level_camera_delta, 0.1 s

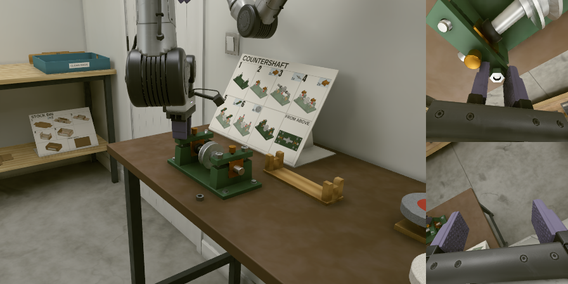R -109 -17 1451, -74 64 -22, -27 1 96, 94. L -80 334 985, 0 100 0, -24 0 -97, 24. Base. Camera 437, 1 34 94, 100 -2 0

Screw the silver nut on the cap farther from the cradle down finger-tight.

R500500500 L500500500500442500500
